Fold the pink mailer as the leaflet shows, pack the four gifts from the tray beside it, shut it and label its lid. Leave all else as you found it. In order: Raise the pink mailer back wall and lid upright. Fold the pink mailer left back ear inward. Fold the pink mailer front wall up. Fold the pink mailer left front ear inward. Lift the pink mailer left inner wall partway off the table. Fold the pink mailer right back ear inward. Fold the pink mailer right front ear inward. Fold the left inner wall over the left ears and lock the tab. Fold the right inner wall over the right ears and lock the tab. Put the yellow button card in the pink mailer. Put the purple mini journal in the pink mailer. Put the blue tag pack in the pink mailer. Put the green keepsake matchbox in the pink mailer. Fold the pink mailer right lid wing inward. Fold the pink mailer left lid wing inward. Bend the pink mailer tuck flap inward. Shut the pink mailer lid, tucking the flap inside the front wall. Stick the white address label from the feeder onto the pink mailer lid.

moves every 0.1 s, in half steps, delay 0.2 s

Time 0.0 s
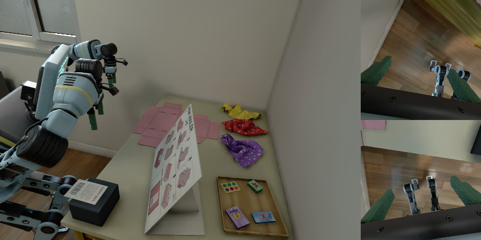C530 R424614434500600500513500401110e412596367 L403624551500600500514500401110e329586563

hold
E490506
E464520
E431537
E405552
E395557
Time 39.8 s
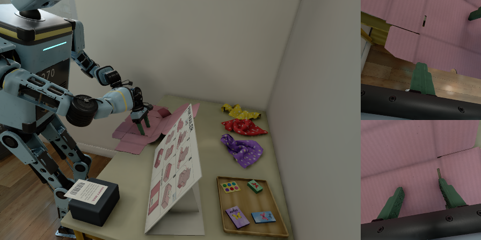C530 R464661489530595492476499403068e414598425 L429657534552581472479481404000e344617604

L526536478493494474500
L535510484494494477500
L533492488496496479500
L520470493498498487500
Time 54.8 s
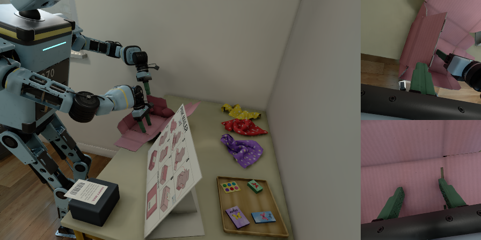C530 R465661495531595492475499403067e414597431 L460626535528588463475469408000e392583612

L504500503500500500510
L520480514498506498508
L538458525499512496521
L547468511506514499500
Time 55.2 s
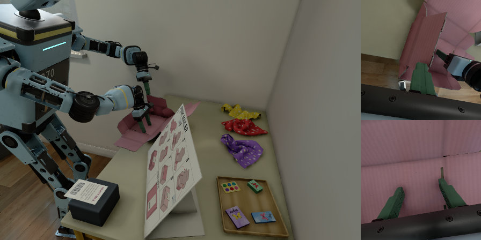C530 R465661495531595492475499403067e414597431 L461626536528588462475469408009e391583612

R495528495 L546498482516512503540
R495488493503508505500 L542536447529510507529
R494440487504520503460 L540564424537506511517e590514399
R488410465507518495460 L530584428535504509500
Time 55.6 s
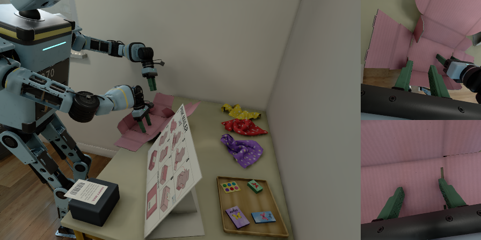C530 R464661494530595491475499403067e414597431 L470621536525591467466476409046e402583603

R469420439507508493460 L518600448526502505495
R467456415506498491460e498498388 L506618469518500503500
R482482401502488488468e489496382 L505620483514500501500
R500508390496480489500e477496380 L501604492
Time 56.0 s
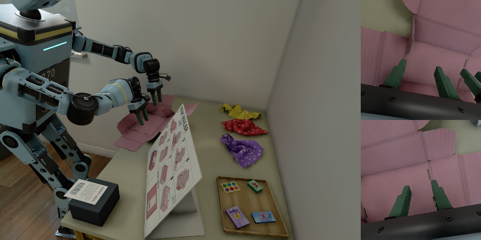C530 R460645485533594493465505406025e416594414 L476640522519597488464495407050e413589585

R513526384492474488500e468494386 L498574498
R520534384492472488500e461492391 L498550500
R519536386492472488500e456488398 L496540499
R523540398492476488500 L498528500
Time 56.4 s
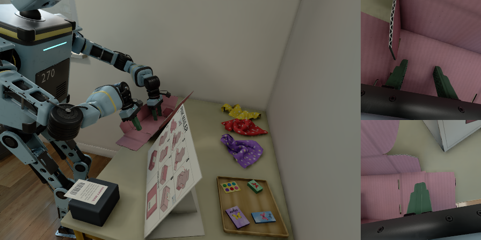C530 R461646461543590496481505402000e410593388 L477658520519598492464500407050e413595580

R531546418493482493500 L496530501
R538544450497490495500 L496530501499500504500
R540538479
R537526499
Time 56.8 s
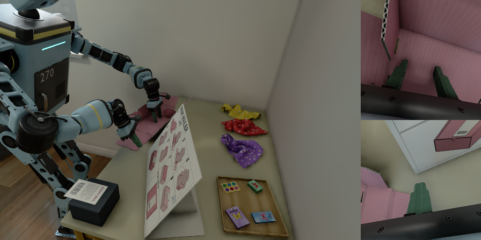C530 R466655440549587499497500400000e402592376 L477659520521598493464501407050e413595579

R533510506
R531500508
R531500508
R531502506e517492517
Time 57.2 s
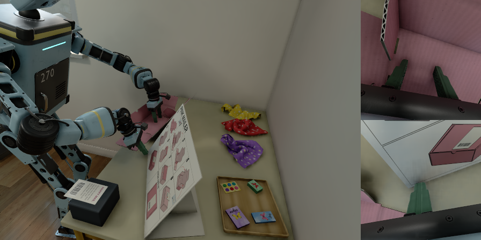C530 R473659440550587499498500400000e404593379 L477659520520598493464501407050e413595579

R531502506
R524502504
hold
hold
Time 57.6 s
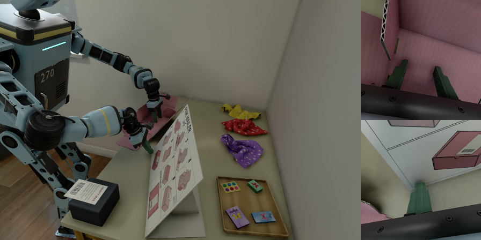C530 R479659441550587499497500400000e407592383 L477659520520598493464501407050e413595579

hold
hold
R504502501
R506504501
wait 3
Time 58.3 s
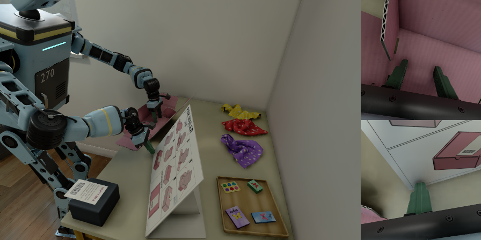C530 R480659441550586499497500400000e407592383 L477659520520598493464501407050e413595579

R486484508 L500524500
R472468517502500502500 L500520500
R477466524511504506500 L492520499500494502500
R487476524523508510500 L482518499498488502500
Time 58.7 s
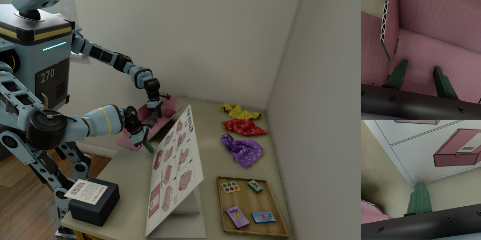C530 R477655443550587499497501400000e407591382 L477659520520598493464501407050e413595579

R499486526536514515500 L471520495498486502500
R505492527543516518500 L466520496500484502500
R507494528547516521500 L464520495499484504500
R509492528547516521500 L466520496499486504500
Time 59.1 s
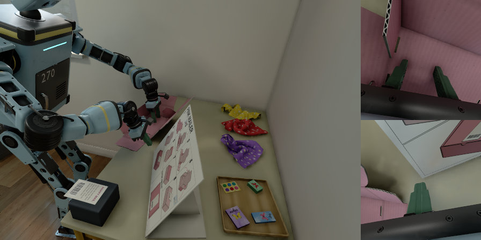C530 R476652449541589517487524404000e406592380 L474659519522597495473501404050e412597581

R509494530547518519500e492512499 L476518498
R509494528543516518500
R505498515526510511500
hold
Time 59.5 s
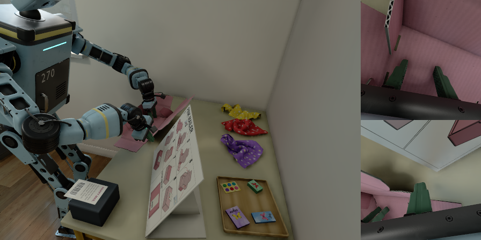C530 R477650455532585542470552420000e404595380 L471659519522597496479500402050e410597582

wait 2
R500502500
hold
R498502500
hold
R498502500
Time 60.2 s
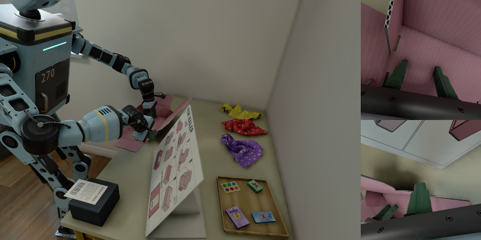C530 R477650456532583545468554422000e403595380 L471659519522597496479500402050e410597582

hold
hold
R505516497506506499500 L490526500
R509528498513512498500 L492532501
R511538508514508499500
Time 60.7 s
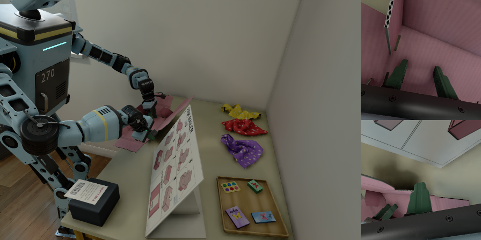C530 R477650456532583546468555423000e402596379 L471659519522597496479500402050e410597582

R514538525516502499500
R514534535517500497500
R510522536515498495500
R491502529509498496500
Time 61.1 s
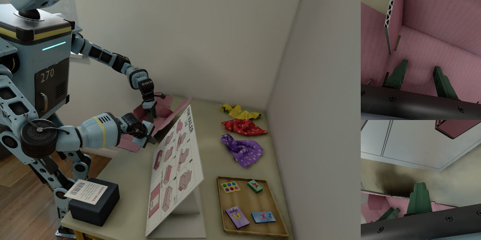C530 R479658459535577553465564431000e401602383 L471659519522597496479500402050e410598581

R474484520501498496500
R466476516497496495500
R466476518496494497500
R467474524497494495500e498490487
